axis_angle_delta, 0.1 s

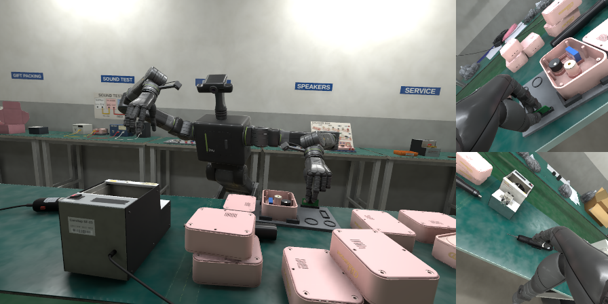R 572 -112 234, 0 0 -100, 98 18 0, 96, tips 15 -12 123, 21 106 124, 4 106 125, -13 107 122, -28 104 102. L 490 474 45, 20 3 -98, -97 -16 -21, 2, tips 15 -35 125, 24 -52 126, 6 -53 125, -10 -40 65, -21 -39 59. Base. Camera 1221 432 303, -93 -32 -17, -33 94 5

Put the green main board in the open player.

right position: 0.0 0.0 0.0; rotation: -0.14 -0.95 0.28 0.1; thumb: 0.0 0.0 0.0; index: 0.0 0.0 0.0; middle: 0.0 0.0 0.0; ring: 0.0 0.0 0.0; little: 0.0 0.0 0.0
left position: -0.1 0.1 0.7; gripper: 0.0; thumb: 0.3 -1.9 -0.7; index: -0.2 0.8 -0.3; middle: 0.0 0.4 -0.3; ring: 0.0 0.0 -0.3; little: 0.0 0.0 -0.2
base: 0.0 0.0 0.0
